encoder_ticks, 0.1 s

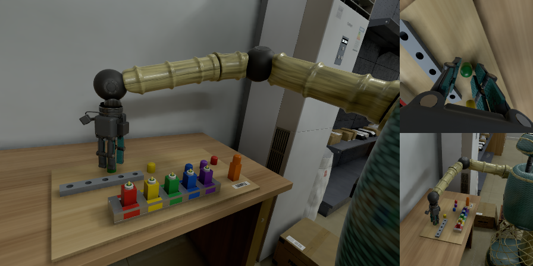R joints 102 0 71 77 -74 -75 -146, 753 252 49, 0 0 -100, 63 -78 0, 33. Torso joints 505. Camera 162 448 355, 69 -65 -30, -65 -75 13
3204,2043,2859,2919,1207,1194,389,33,505

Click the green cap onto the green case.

3195,2044,2860,2919,1198,1196,391,33,504
